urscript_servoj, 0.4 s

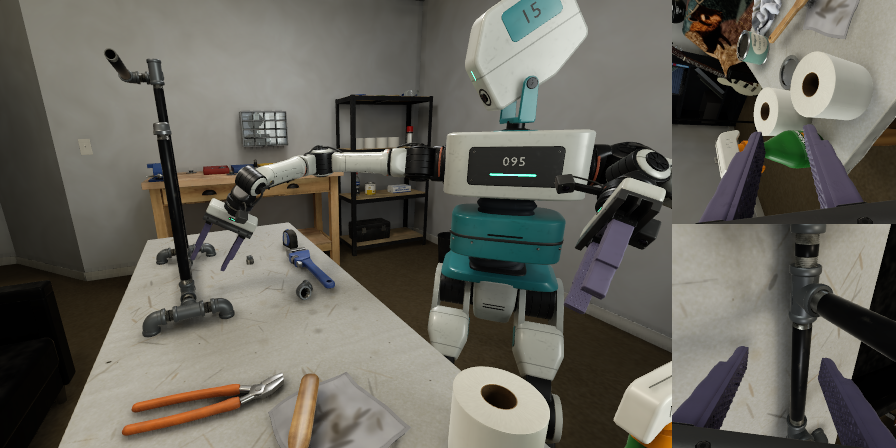R joints 105 85 -110 80 -119 74 -36, 430 -732 100, 16 -52 -84, 55 -66 51, 72. L joints 64 39 -56 123 -142 74 -20, 567 73 214, 77 -35 -54, -61 -15 -78, 40. Torso joints 252. Camera 1054 -62 424, -88 -40 -26, -41 91 -2
servoj([1.8381, 1.4910, -1.9248, 1.3957, -2.0816, 1.2895, -0.6368]) # right
rq_move(112) # right
servoj([1.1086, 0.6851, -0.9843, 2.1395, -2.4843, 1.2967, -0.3477]) # left
rq_move(175) # left
set_torso([0.252])

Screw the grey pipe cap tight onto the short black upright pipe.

servoj([1.9099, 1.2722, -2.0229, 1.4068, -1.9921, 1.4710, -0.1376]) # right
servoj([1.1118, 0.6846, -0.9826, 2.1397, -2.4806, 1.2995, -0.3483]) # left
set_torso([0.251])
